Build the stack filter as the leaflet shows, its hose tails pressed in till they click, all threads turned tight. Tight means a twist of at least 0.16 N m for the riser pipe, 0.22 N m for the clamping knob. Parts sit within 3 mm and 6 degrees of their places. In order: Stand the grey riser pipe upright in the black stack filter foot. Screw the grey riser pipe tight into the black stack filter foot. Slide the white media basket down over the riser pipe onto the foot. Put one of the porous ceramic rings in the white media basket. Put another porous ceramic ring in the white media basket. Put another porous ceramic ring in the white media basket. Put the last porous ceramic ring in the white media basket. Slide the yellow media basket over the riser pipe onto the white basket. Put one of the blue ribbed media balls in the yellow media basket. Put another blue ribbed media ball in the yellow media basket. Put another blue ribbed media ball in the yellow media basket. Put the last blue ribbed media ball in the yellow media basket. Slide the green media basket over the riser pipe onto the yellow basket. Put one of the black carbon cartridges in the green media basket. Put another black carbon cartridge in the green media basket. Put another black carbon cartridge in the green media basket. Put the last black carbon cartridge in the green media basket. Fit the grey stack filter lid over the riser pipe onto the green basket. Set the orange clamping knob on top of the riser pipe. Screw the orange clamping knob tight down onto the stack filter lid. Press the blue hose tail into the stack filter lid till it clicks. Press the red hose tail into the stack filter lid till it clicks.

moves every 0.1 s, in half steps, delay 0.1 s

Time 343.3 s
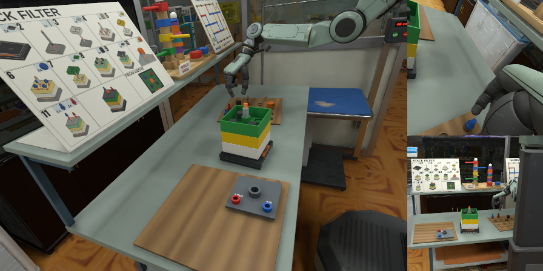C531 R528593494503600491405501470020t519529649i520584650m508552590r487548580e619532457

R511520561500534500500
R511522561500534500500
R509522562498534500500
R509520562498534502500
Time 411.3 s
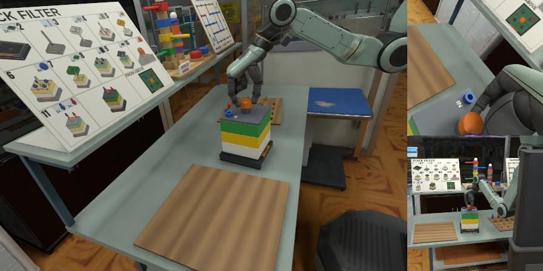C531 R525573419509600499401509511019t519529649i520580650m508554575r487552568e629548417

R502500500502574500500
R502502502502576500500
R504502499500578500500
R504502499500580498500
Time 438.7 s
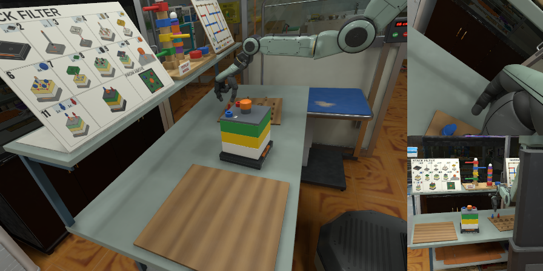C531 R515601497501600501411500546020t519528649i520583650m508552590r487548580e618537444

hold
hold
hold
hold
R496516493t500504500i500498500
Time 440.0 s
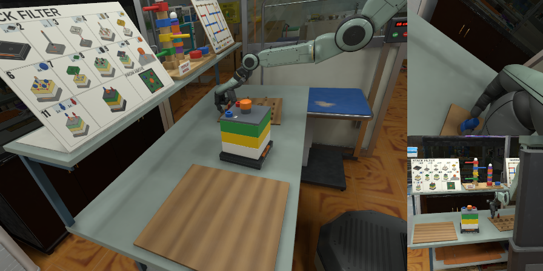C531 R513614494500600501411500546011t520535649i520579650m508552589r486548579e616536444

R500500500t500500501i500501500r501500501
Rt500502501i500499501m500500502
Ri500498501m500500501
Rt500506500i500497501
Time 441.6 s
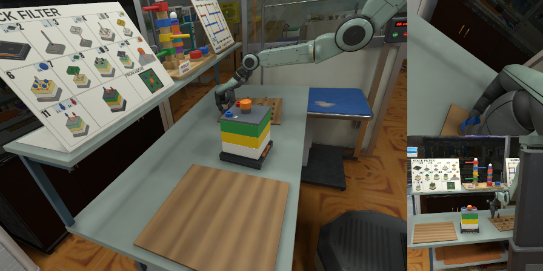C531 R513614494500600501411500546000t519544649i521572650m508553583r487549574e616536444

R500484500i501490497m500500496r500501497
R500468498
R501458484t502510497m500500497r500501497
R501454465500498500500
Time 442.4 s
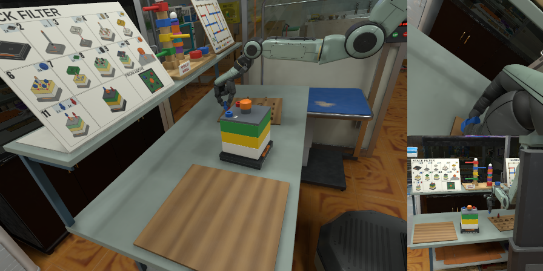C531 R513599483499600502411499545000t519544649i521572650m508554576r487550568e621541436

R499434416500496500500
R497436417
R497436417498498500500
R497436417498498502500
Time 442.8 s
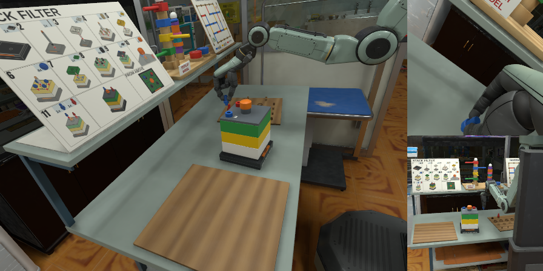C531 R513584464498600502410497544000t519544649i521572650m508554576r486552568e624544429

R499436416
R499436416500498500500
R497434417500496500500
R497436417
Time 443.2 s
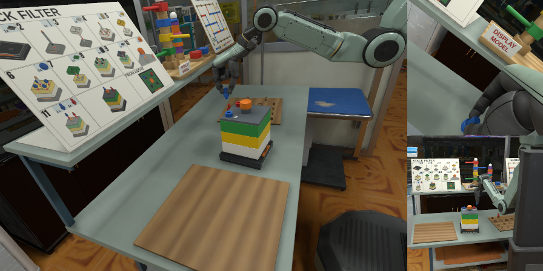C531 R512570446496600502410496543000t519544649i521572650m508554576r486552568e623545422

R499436414500498500500
R497440417500498500500
R498456421500496500500
R499478427
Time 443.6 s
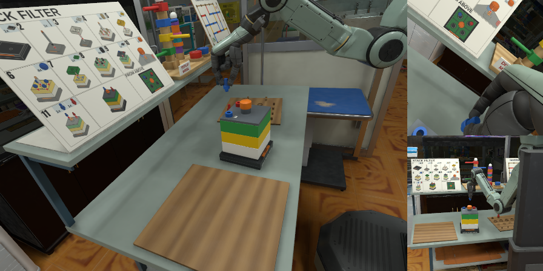C531 R511556428496600503409495541000t519544649i521572650m508554576r486552568e619543416

R499510445
R499536464
R500552480
R500556492
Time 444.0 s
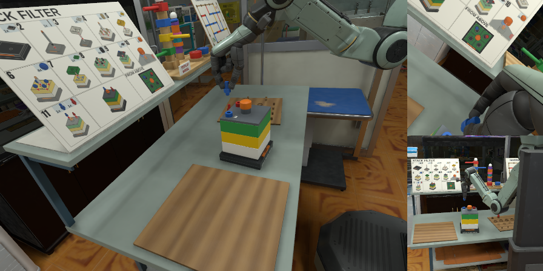C531 R511557415496600503408495540000t519544649i521572650m508554576r486552568e619543411

R502546498
R500530500
R500514500
hold
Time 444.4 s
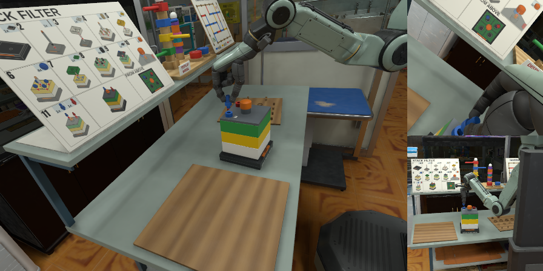C531 R511567414496600503408495540000t519544649i521572650m508554576r486552568e622545411

R500498500500500502500
hold
R502502500
R500508500
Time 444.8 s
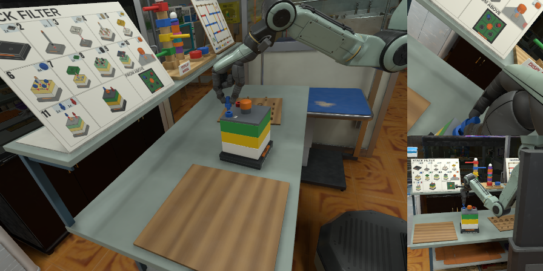C531 R511567414495600503408494540000t519544649i521572650m508554576r486552568e623545411

R500512500
R500514502
R500516502
R500516502
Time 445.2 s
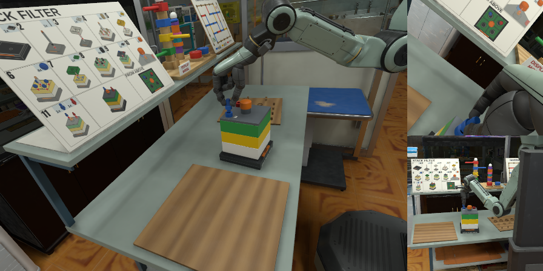C531 R511570414495600503408494540000t519544649i521572650m508554576r486552568e624545411

R500514502
R500508500
hold
hold
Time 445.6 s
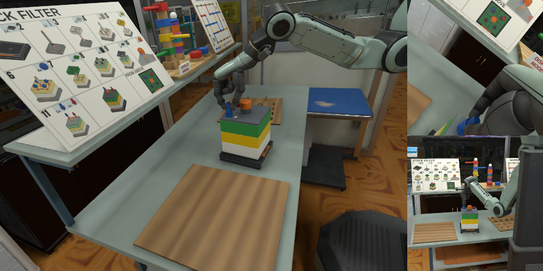C531 R511573415495600503408494540000t519544649i521572650m508554576r486552568e625546411

hold
R500508500t503515495i502485495
R500516500t504517494i503483494
R502522500t504518494
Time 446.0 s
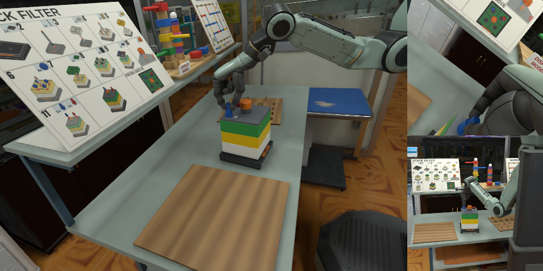C531 R511573415495600503408494540000t519544648i521571650m508554576r486552568e625546411

R500530500
R500536500
R500542500t502517494
hold
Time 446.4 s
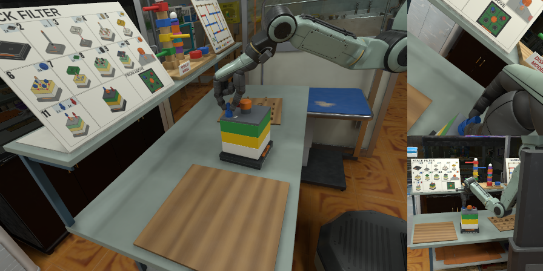C531 R511574415493600503409493540000t519545648i522571650m508554576r486552568e625546411

hold
hold
R500532502
R500522502t503512496i502487496
R500512500t502512497i502488496m500500501r500499501
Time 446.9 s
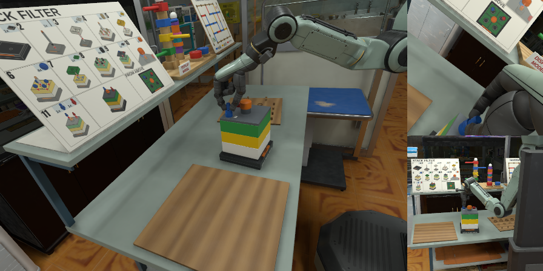C531 R511574414493600503409492540000t518545648i521572650m508554576r486552568e625546411

R500502500t502513496i502487496
R500496500t502514496i502486496
R500492500t502515495i502484495
R500490500t503516494
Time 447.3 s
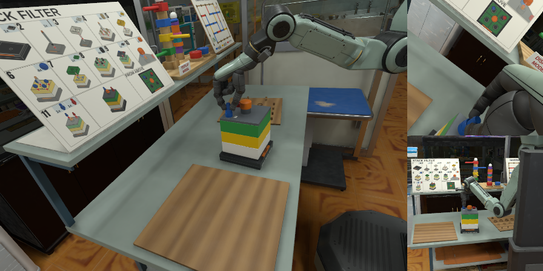C531 R511573415495600503408494540000t518545648i521572650m508554577r486551568e625546411

Rt503517494i503482494
hold
Rm500500499r500501499
hold
R502496500
R502498500t502514496i502487496
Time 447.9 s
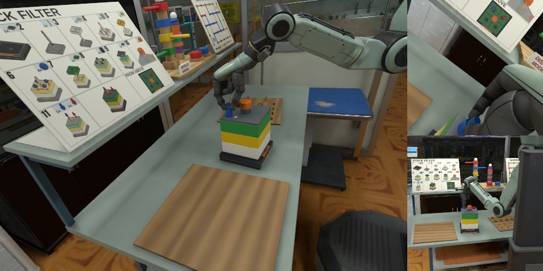C531 R511573415495600503408494540000t519545648i521571650m508554576r486552568e625546411

R502498500t501505499i501496499
Rt500499500i500501500
hold
R500500500t500499500
Ri500500499
Rt500497500i499503500
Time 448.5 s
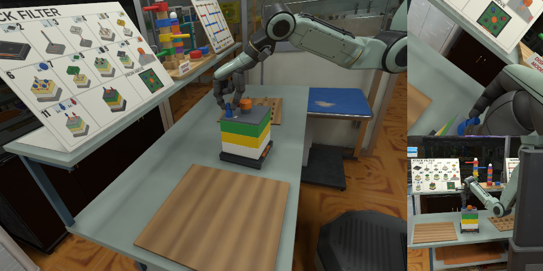C531 R511573415495600503408494540002t518542649i521573650m508554576r486552568e625546411

Rt501492499i499507499m500498503r500498504
Rt501491500i499507500m500500505r501497507
Ri500503500m500497507r501497508
R502498500t500497500m500500508r500499507
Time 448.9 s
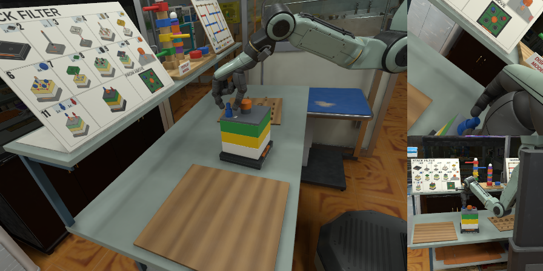C531 R511573415495600503408494540012t519535648i521580650m508553580r486549573e625546411

R502480500r500500505
R500460502m500501505
R500444512r500500502
R501438526500498498500t500498500i499502500m500500503
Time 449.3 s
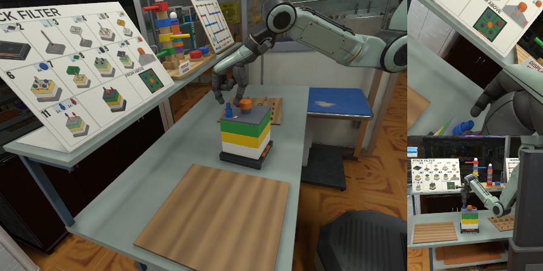C531 R511565416495600503408494540013t519533648i521579650m508552588r487549579e623545411

R503452546t500495501i499504500
R504476569500498498500
R505502585500496498500t500497500
R505522595500496498500
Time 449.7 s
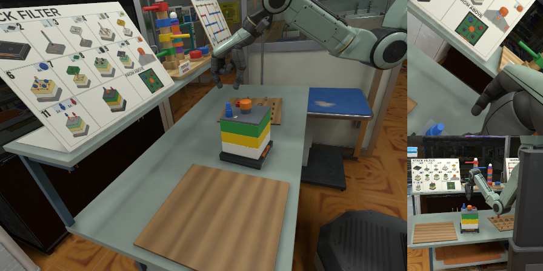C531 R512559429496600503407495538020t519529649i520583650m508552589r486549580e620544417

R506534599500496500500
R506536599500496500500
R508536598500496498500
R508536596
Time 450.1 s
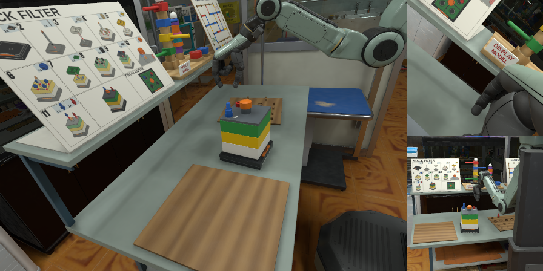C531 R514566448497600502406497535020t519529649i520583650m508552589r486549580e623544423

R506538597500498500500
R506538599500496500500
R506536599500496500500
R508536596500496500500
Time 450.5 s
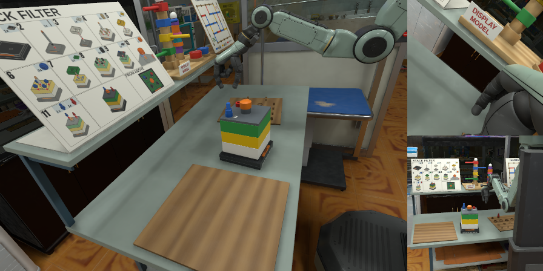C531 R515574470498600501405498532020t519529649i520583650m508552589r486549580e623543432

R508538596
R506536597502498498500
R508536596502496498500
R506538597
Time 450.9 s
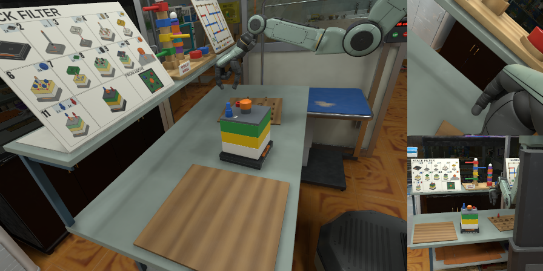C531 R517582491500600501404499530020t519529649i520583650m508552589r486549580e621540442

R506546589500498500500
R506554576500498500500
R504560550502498500500
R501562526
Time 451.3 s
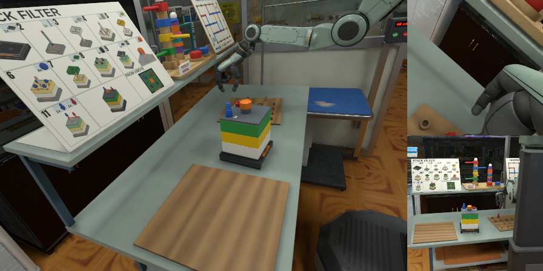C531 R519595510501600500404501527020t519529649i520583650m508552590r486549580e617532454

R500548508
R500530502
R500514500
hold
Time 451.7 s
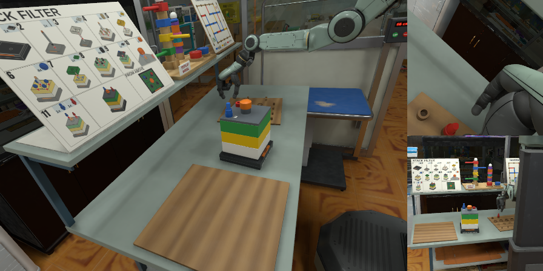C531 R519602512500600501404500527020t519529649i520583650m508552590r486549580e616531456

hold
hold
hold
hold
R498514490t500504500i500496500
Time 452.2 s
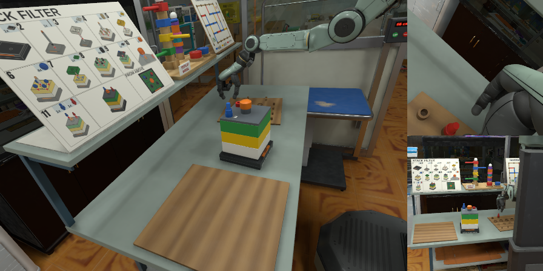C531 R519603512500600501404500527020t519529649i520583650m508552590r486549580e616531455

R494530483t500503500i500497500
R494538483t501507499i501493499m500500498r500500498
R496538489t500502500i500498500m499500500r500499500
R499534494t500501500i500497500r500499500
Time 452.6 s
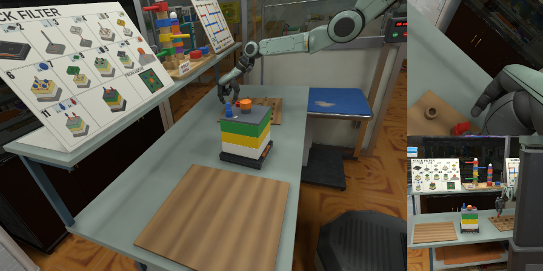C531 R518610508500600501404500527012t520534648i521578650m508552588r486548579e615530455

R500526498t500504499i500495499m500500499r500500499
Rt500499500i500499500m500500501r500501501
R502502500t500499500i500502500
Rt500498501r500500501
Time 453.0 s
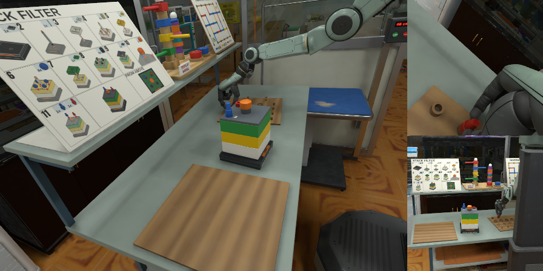C531 R518614508500600501404500527010t520535648i521576650m508552589r486549579e614529455

R500500500i500499500
Rt500504500i500496500
Rt500505500
Rt500505500i500496500
